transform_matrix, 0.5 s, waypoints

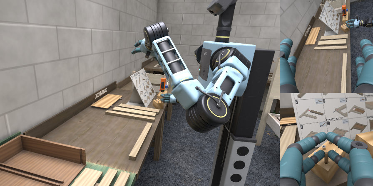R 297 -509 882, 88 -45 -11, -46 -89 0, 0, tips 19 -6 130, 19 7 130, -19 10 128, -19 -10 128. L 392 103 1291, 16 -90 -40, -95 -2 -32, 112, tips 19 66 131, 19 -66 131, -19 -66 131, -19 66 131. Base. Camera 334 948 1376, 10 -95 -31, -99 -12 4
right matrix: 0.096 -0.457 0.884 0.297 -0.052 -0.889 -0.454 -0.509 0.994 -0.002 -0.109 0.882; gripper: 0.000; thumb: 0.019 -0.006 0.130; index: 0.019 0.007 0.130; middle: -0.019 0.010 0.128; ring: -0.019 -0.010 0.128
left matrix: -0.282 -0.947 0.157 0.392 -0.426 -0.023 -0.904 0.103 0.859 -0.322 -0.397 1.291; gripper: 0.112; thumb: 0.019 0.066 0.131; index: 0.019 -0.066 0.131; middle: -0.019 -0.066 0.131; ring: -0.019 0.066 0.131
base: 0.000 0.000 0.000

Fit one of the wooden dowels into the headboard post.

right matrix: 0.094 -0.456 0.885 0.296 -0.050 -0.890 -0.454 -0.509 0.994 -0.002 -0.106 0.910; thumb: 0.019 -0.006 0.129; index: 0.019 0.005 0.129; middle: -0.019 0.004 0.126; ring: -0.019 -0.004 0.126
left matrix: -0.283 -0.946 0.157 0.392 -0.427 -0.022 -0.904 0.103 0.859 -0.323 -0.398 1.291
